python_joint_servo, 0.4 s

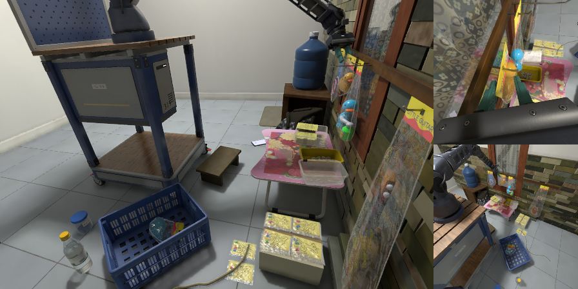R joints -24 80 -9 46 -40 59 -71, 1118 121 692, 28 -60 -74, -90 -43 0, 34. Camera 873 -1044 863, -30 82 -48, 95 30 -8
arm.servo_j([-0.410, 1.388, -0.155, 0.797, -0.690, 1.033, -1.241])
arm.gripper.move(0.034)

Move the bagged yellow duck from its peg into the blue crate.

arm.servo_j([-0.411, 1.388, -0.154, 0.796, -0.690, 1.034, -1.241])
arm.gripper.move(0.000)
